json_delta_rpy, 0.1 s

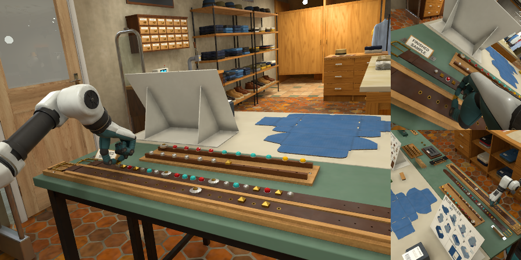R 416 -299 51, -4 5 -100, 100 -4 -4, 3, tips 18 34 106, 19 58 108, 7 45 62, -10 43 56, -22 42 51. Base. Camera -117 -907 343, 81 52 -27, 51 -85 -10

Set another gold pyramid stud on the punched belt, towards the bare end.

{"arm": {"position": {"x": -0.2, "y": -2.4, "z": -0.8}, "rotation": {"roll": 0.2, "pitch": 0.0, "yaw": 0.0}, "grip": 0.00}, "base": {"forward": -0.1, "left": -0.7, "turn_left": 0.0}}
